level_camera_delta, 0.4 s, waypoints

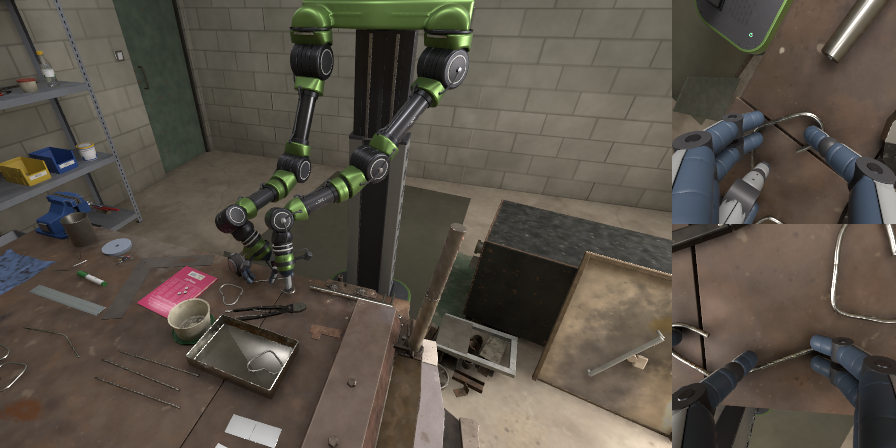R -252 768 835, -1 100 -5, -99 -1 13, 51, tips 0 -35 146, 12 34 146, -12 33 146. L -158 764 818, -1 97 25, 19 24 -95, 39, tips 0 28 145, 12 -27 146, -12 -28 147. Camera 1628, 0 55 84, 100 0 0

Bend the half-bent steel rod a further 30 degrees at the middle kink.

R504500499500501500499t500499500i500500500m500501500 L508498477497503499501t500502500i500500500m500500500
